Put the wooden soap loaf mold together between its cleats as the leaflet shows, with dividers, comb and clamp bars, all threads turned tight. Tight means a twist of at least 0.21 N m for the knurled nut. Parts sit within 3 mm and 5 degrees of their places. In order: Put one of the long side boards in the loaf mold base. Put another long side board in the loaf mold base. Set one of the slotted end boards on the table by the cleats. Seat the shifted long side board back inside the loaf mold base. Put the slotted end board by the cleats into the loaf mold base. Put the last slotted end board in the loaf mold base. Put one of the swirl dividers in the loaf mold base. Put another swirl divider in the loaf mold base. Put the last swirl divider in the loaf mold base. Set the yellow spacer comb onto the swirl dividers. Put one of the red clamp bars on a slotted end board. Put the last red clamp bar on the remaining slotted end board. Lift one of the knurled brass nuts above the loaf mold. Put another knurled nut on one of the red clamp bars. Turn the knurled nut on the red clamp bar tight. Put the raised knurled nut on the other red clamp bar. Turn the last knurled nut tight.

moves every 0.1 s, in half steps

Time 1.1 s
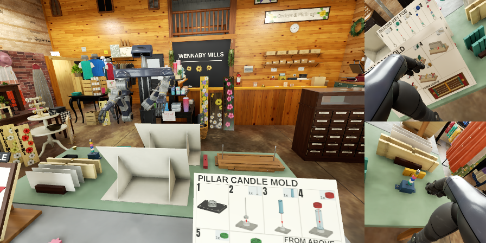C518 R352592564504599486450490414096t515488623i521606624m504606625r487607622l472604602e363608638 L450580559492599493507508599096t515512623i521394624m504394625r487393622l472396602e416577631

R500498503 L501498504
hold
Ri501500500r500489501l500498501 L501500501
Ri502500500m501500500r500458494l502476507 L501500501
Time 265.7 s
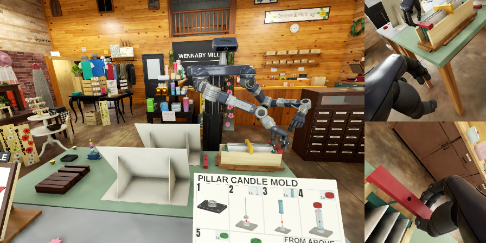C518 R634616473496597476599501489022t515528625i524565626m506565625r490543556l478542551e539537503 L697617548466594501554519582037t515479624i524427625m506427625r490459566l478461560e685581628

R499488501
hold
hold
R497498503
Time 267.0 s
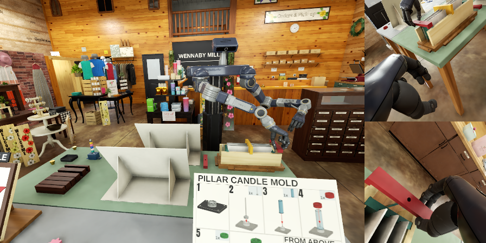C518 R634616473498598479599499485022t515528625i524565626m506565625r490543556l478542551e538537502 L697617548466594501554519582037t515479624i524427625m506427625r490459566l478461560e685582628

R497508503500500500500
R497508503
R497504500
hold
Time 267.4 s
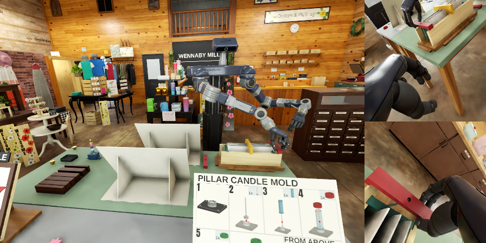C518 R634617473498598479599499485022t515528625i524565626m506565625r490543556l478542551e539538503 L697617548466594501554519582037t515479624i524427625m506427625r490459566l478461560e685582628

hold
hold
R498506504500498500500
R497512503500496503500
R497514503
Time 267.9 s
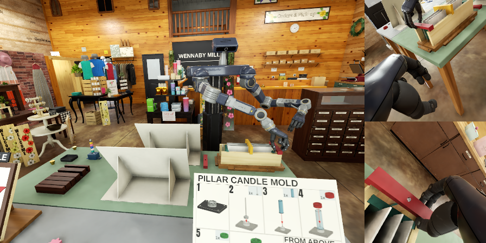C518 R634619473497598479599500486022t515528625i524565626m506565625r490543556l478542551e539540503 L697617548466594501554519582037t515479624i524427625m506427625r490459566l478461560e685582628

R499512501
hold
R497502503
R496502501
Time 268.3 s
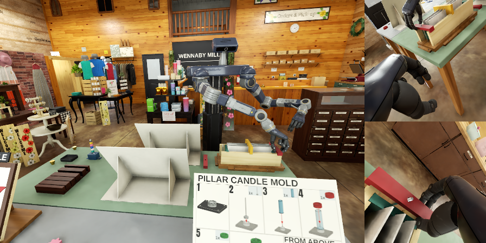C518 R634620473497598479599500486022t515528625i524565626m506565625r490543556l478542551e540541503 L697617548466594501554519582037t515479624i524427625m506427625r490459566l478461560e685582628

hold
hold
R497502503e494522503
Rt503509497i499494498m499497499e487550507
Re483560511
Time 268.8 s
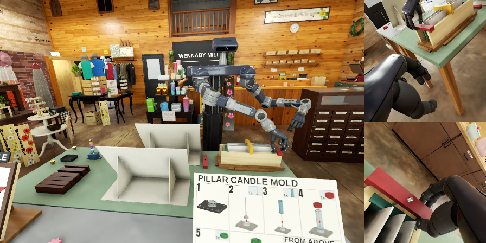C518 R634620473497598479599500486022t514528625i524565626m506565625r490543556l478542551e538545503 L697617548466594501554519582037t515479624i524427625m506427625r490459566l478461560e685581628

Re488564514
Re489564518
Re495564521
Re500562524
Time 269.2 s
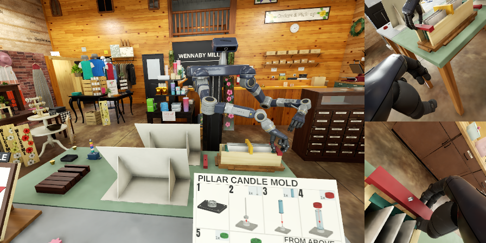C518 R634621473497598479599500486022t515528624i524565625m506565625r490543556l478542551e536559507 L697617548466594501554519582037t515479624i524427625m506427625r490459566l478461560e685581628

Re505558526
Re509558530
Re513556532
Re517552533
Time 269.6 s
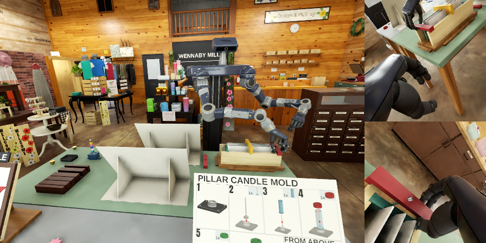C518 R634621473497598479599500487022t515528624i524565625m506565625r490543556l478542551e537571513 L697617548466594501554519582037t515479624i524427625m506427625r490459566l478461560e685581628

Re518548535
Re521544535
Re525540536
Re528536537
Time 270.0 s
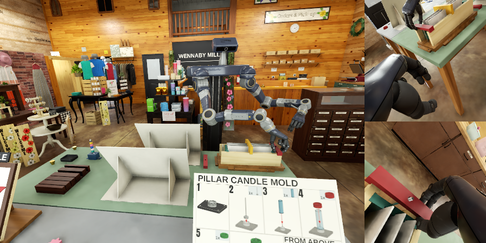C518 R634620473497598479599500487022t515528624i524565625m506565625r490543556l478542551e542581520 L697617548466594501554519582037t515479624i524427625m506427625r490459566l478461560e685581628

Re527530535
R496502501
hold
Re505504506
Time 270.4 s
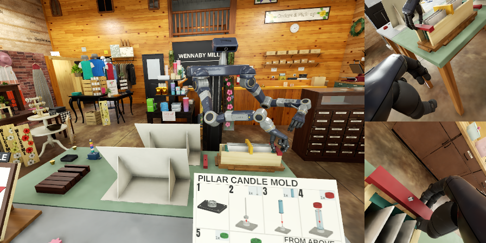C518 R634621473497598479599500487022t515528624i524565625m506565625r490543556l478542551e545584525 L697617548466594501554519582037t515479624i524427625m506427625r490459566l478461560e685581628

hold
hold
R499498501
hold
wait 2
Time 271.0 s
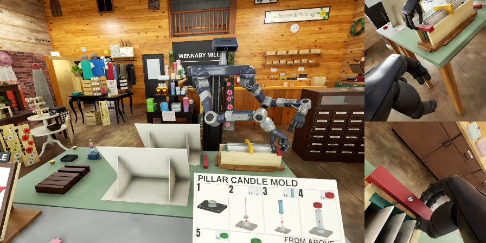C518 R634620473497598479599500487022t516528624i524565625m506565625r490543556l478542551e546585525 L697617548466594501554519582037t515479624i524427625m506427625r490459566l478461560e685581628

Rt501507499i499495499
Rt500503500i500498500m500499500
Rt500499500i500501500m500501500
Rt500498500i500502500m500502500
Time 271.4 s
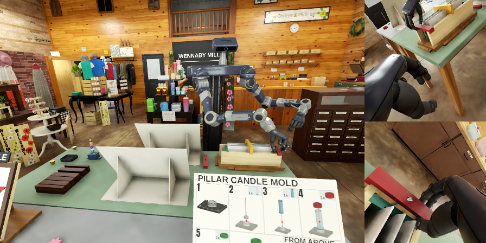C518 R634620473497598479599500487024t515527624i524566626m506566625r490543556l478542551e546585525 L697617548466594501554519582037t515479624i524427625m506427625r490459566l478461560e685581628

R496500501t500497500i500503500m500503500
Rt500497500i500503500m500503500
hold
Rt500497500
Rt501497500m500501500
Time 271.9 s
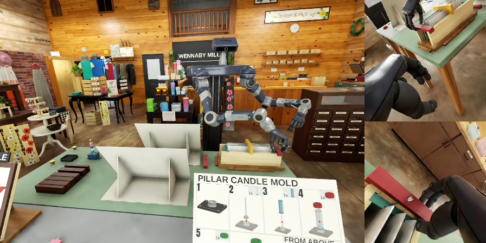C518 R634620473497598479599500486030t515524624i524569626m506569625r490543556l478542551e546585525 L697617548466594501554519582037t515479624i524427625m506427625r490459566l478461560e685581628

hold
R499498501
R497486500 L485498498501506499500
R496470501 L468498492503512500500
R492452500501504499500t500501500i500501500r500499504l501498502 L450498484506518500500
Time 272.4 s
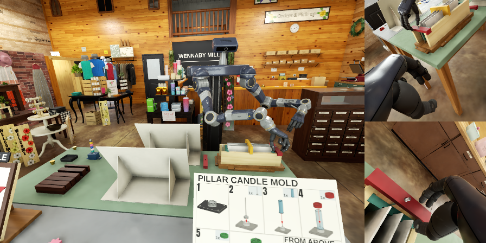C518 R634618473497598479599500487032t516523624i524569626m506570625r490543556l478542551e546584525 L694617547466594503557518580037t515479624i524427625m506427625r490459566l478461560e685581627

R489444500501510499500t499498500i500504500m500503500r500499503l500499503 L433498477507526499500
R480444496504516499500t499497500m500504500r500498507l501498505 L422498474509530498500e514494465
R473454495507524499500r500499504l500499503 L419498474507530496500e516492461
R469458493509530498500 L419498474507530496500
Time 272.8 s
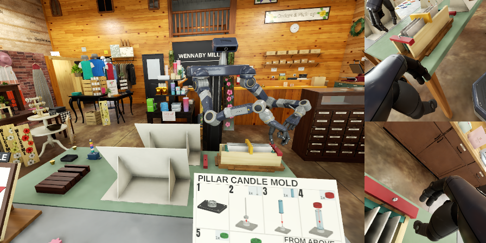C518 R631607473496598482597500477037t515521624i524573626m506573625r490541561l479540555e545583523 L680617543469594514571513569037t515479624i524427625m506427625r490459566l478461560e687581620

R466460493510532496500i499501500r500500502l500500502 L417500475507532496500
R463462493510532496500r500500502 L416498474506532495500
R463464493509532495500 L416498474506530492500e510490440
R463464493507532496500m501500500r500500502l500500502 L420498476506530492500e508486435
